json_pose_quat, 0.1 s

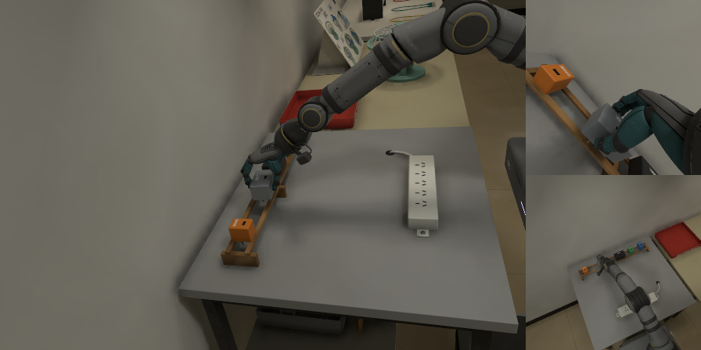R 705 73 875, 22 2 -98, 97 10 22, 42, tips 13 9 104, 18 63 105, 3 64 105. Base. Camera 369 843 1399, 34 -79 -51, -94 -28 -18
{"arm": {"position": [0.705, 0.073, 0.875], "rotation": [0.076, 0.667, 0.737, 0.081], "gripper": 0.042, "thumb": [0.013, 0.009, 0.104], "index": [0.018, 0.063, 0.105], "middle": [0.003, 0.064, 0.105]}, "base": [0.000, 0.000, 0.000]}

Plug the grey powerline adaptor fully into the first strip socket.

{"arm": {"position": [0.657, 0.070, 0.891], "rotation": [0.041, 0.526, 0.847, 0.061], "gripper": 0.027, "thumb": [0.014, 0.028, 0.102], "index": [0.018, 0.052, 0.103], "middle": [0.003, 0.057, 0.103]}}
